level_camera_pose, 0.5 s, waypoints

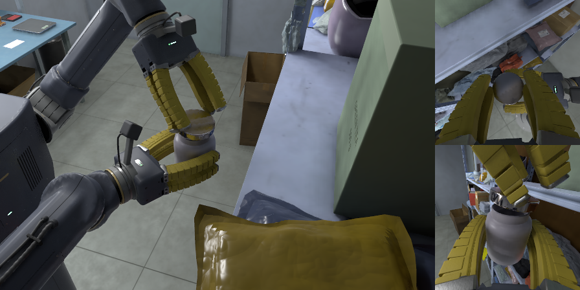R -20 439 501, 76 5 64, 64 0 -76, 74. L -20 358 486, 46 75 -47, -71 0 -71, 61. Camera 1888, 2 65 76, 100 -3 0
R495610375576505564564500424074 L495589371546575453429500429061

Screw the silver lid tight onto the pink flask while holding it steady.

R495610375576505564564500424055 L494592372547575453429500429049
